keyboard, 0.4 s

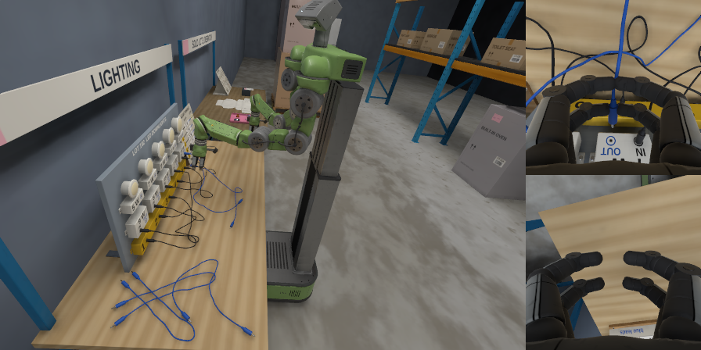R 3 718 1637, 0 100 0, -17 0 -99, 22, tips 18 -19 131, 18 19 131, -18 19 131, -18 -20 131. L -278 713 1132, -12 99 -2, 5 -1 -100, 0, tips 19 7 130, 18 -5 130, -18 -11 129, -18 11 129. Base. Camera 1636, 5 54 84, 100 -10 0

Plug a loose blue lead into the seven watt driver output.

R> x1 L> a41 f9 s1 e2 j1
